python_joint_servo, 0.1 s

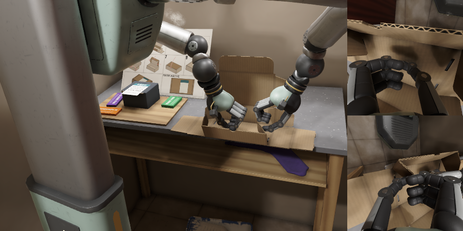R joints 74 61 -110 93 -52 20 24, 419 -289 55, -18 46 -87, -8 88 48, 0, tips 0 1 145, 23 11 109, 0 11 108, -23 11 108. L joints 66 0 -107 80 -46 -25 78, 437 -167 16, 15 -33 -93, -9 93 -35, 0, tips 0 -3 144, 23 -11 108, 0 -12 108, -23 -11 108. Torso joints 840. Base. Camera -510 -555 594, 75 49 -45, 51 -86 -9
right.servo_j([1.296, 1.059, -1.916, 1.616, -0.908, 0.351, 0.415])
right.gripper.move(0.000)
right.move_thumb(0.000, 0.001, 0.145)
right.move_index(0.023, 0.011, 0.109)
right.move_middle(0.000, 0.011, 0.108)
right.move_ring(-0.023, 0.011, 0.108)
left.servo_j([1.155, -0.007, -1.874, 1.404, -0.806, -0.432, 1.369])
left.gripper.move(0.000)
left.move_thumb(0.000, -0.003, 0.144)
left.move_index(0.023, -0.011, 0.108)
left.move_middle(0.000, -0.012, 0.108)
left.move_ring(-0.023, -0.011, 0.108)
torso.move(0.840)
base.move(0.000, 0.000, 0.000)

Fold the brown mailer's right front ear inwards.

right.servo_j([1.299, 1.148, -1.928, 1.613, -0.784, 0.386, 0.346])
right.move_thumb(0.000, 0.000, 0.145)
right.move_middle(0.000, 0.012, 0.108)
right.move_ring(-0.023, 0.011, 0.109)
left.servo_j([1.139, -0.017, -1.892, 1.370, -0.799, -0.428, 1.354])
left.gripper.move(0.024)
left.move_thumb(0.000, 0.031, 0.154)
left.move_index(0.023, -0.012, 0.108)
left.move_ring(-0.023, -0.012, 0.108)
torso.move(0.837)
